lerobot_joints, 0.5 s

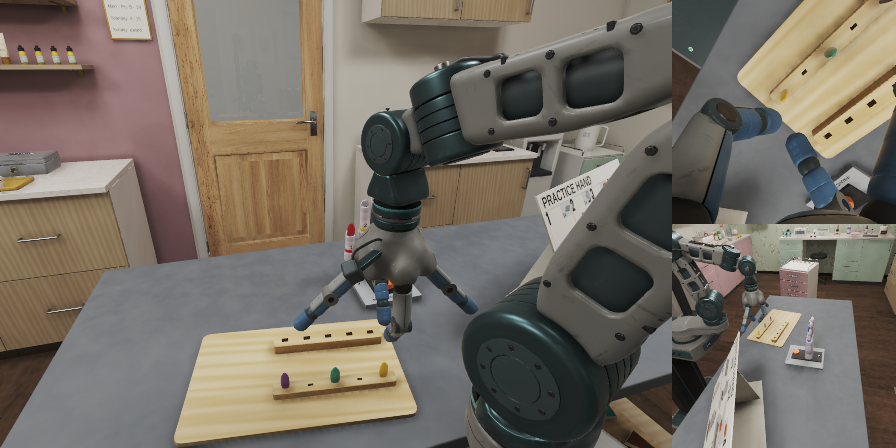R joints -15 -6 -24 141 0 64 28, 404 115 984, 0 0 -100, 99 -13 0, 13, tips 0 -16 157, 124 0 138, 0 16 158, -124 0 138. Torso joints 574. Base. Camera 34 297 1322, 88 -25 -41, -27 -96 0
{"j1.pos": -15.3, "j2.pos": -5.9, "j3.pos": -24.4, "j4.pos": 140.7, "j5.pos": 0.2, "j6.pos": 63.6, "j7.pos": 28.4, "grip.pos": 8, "thumb_x.pos": 0.0, "thumb_y.pos": -16.0, "thumb_z.pos": 157.0, "index_x.pos": 124.1, "index_y.pos": 0.0, "index_z.pos": 138.0, "middle_x.pos": 0.0, "middle_y.pos": 15.8, "middle_z.pos": 157.7, "ring_x.pos": -123.8, "ring_y.pos": 0.0, "ring_z.pos": 138.4, "t1.pos": 574.3, "forward.pos": 0.0, "left.pos": 0.0, "turn_left.pos": 0.0}

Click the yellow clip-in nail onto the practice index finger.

{"j1.pos": -15.7, "j2.pos": -5.7, "j3.pos": -21.3, "j4.pos": 145.6, "j5.pos": 0.4, "j6.pos": 55.5, "j7.pos": 28.8, "grip.pos": 8, "thumb_x.pos": 0.0, "thumb_y.pos": -16.1, "thumb_z.pos": 157.0, "index_x.pos": 124.0, "index_y.pos": 0.0, "index_z.pos": 138.1, "middle_x.pos": 0.0, "middle_y.pos": 15.3, "middle_z.pos": 157.5, "ring_x.pos": -123.5, "ring_y.pos": 0.0, "ring_z.pos": 138.8, "t1.pos": 574.3, "forward.pos": -0.1, "left.pos": 0.0, "turn_left.pos": 0.0}
